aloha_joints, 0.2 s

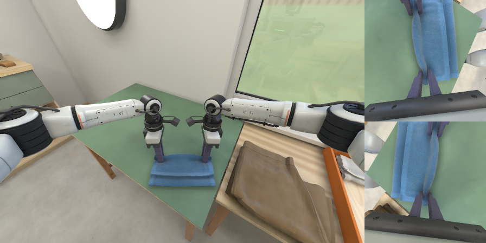R joints 85 22 -101 76 -82 79 -37, 489 -100 20, -16 5 -99, 99 0 -16, 18. L joints 82 22 -96 75 -86 82 -37, 489 96 20, -16 -5 -99, -99 1 16, 18. Torso joints 292. Base. Head 0 41. Camera 154 0 529, 75 0 -66, 0 -100 0
[1.428, 0.379, -1.678, 1.312, -1.496, 1.434, -0.651, 0.14, 1.487, 0.381, -1.770, 1.320, -1.429, 1.380, -0.651, 0.14, 0.292, 0.000, 0.000, 0.000, 0.001, 0.720]

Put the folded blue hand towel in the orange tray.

[1.426, 0.385, -1.680, 1.326, -1.500, 1.429, -0.642, 0.10, 1.486, 0.387, -1.772, 1.336, -1.432, 1.377, -0.642, 0.11, 0.292, 0.000, 0.000, 0.000, 0.001, 0.720]
